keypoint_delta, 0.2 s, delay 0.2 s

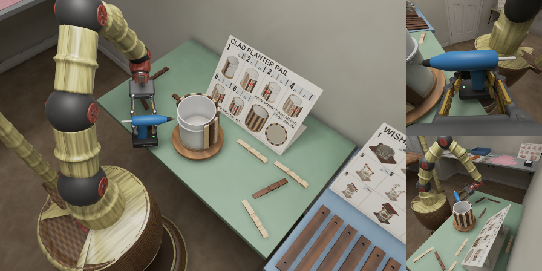R -215 876 611, 9 48 -87, -97 -17 -19, 54. Base. Camera 1001, 0 83 55, 100 0 0

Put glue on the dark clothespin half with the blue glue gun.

R477486533516500510527505499 B500500500
